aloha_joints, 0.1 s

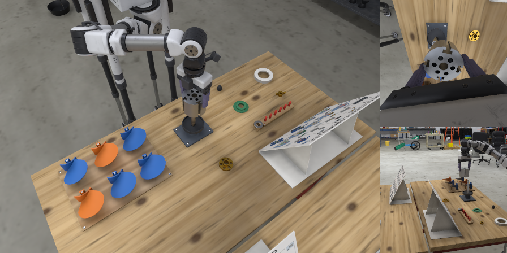R joints 66 113 -74 104 -64 98 -62, 687 -65 270, 1 0 -100, 97 26 1, 85. Torso joints 638. Base. Camera 1177 -411 952, -48 32 -82, 57 82 -1
[1.152, 1.971, -1.299, 1.819, -1.119, 1.705, -1.078, 0.77, 0.638, 0.000, 0.000, 0.000]

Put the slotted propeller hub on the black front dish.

[1.187, 1.950, -1.243, 1.924, -1.094, 1.713, -1.170, 0.68, 0.638, 0.000, 0.000, 0.000]
